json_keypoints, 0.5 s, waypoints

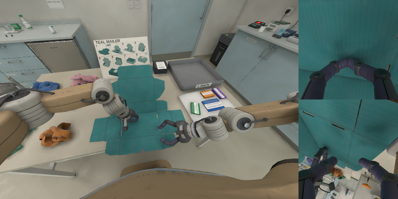R 271 -109 67, 29 67 -68, -91 -1 -40, 40, tips 0 -29 146, 0 28 147. L 397 32 16, 17 -22 -96, 3 98 -22, 0, tips 0 5 142, 0 -5 145. Base. Head -10 50. Camera 96 -14 561, 63 -11 -77, -17 -99 0
{"right": {"points": [235.8, -189.1, 148.6, 298.3, -108.5, 78.7, 243.9, -109.0, 54.7], "thumb": [0.0, -28.6, 146.4], "index": [0.0, 27.5, 146.6]}, "left": {"points": [377.3, 58.1, 131.6, 397.8, 41.4, 14.1, 397.2, 21.9, 18.5], "thumb": [0.0, 4.7, 142.1], "index": [0.0, -5.3, 144.6]}, "base": [0.0, 0.0, 0.000], "head": [-0.173, 0.874]}

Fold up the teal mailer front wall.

{"right": {"points": [190.9, -136.5, 124.3, 253.6, -55.9, 54.6, 199.3, -56.2, 30.7], "thumb": [0.0, -28.7, 146.3], "index": [0.0, 27.5, 146.5]}, "left": {"points": [376.2, 57.7, 126.8, 397.0, 40.9, 9.4, 396.4, 21.1, 13.8], "thumb": [0.0, 11.3, 145.7], "index": [0.0, -7.2, 146.4]}, "base": [-0.1, 0.0, 0.000]}
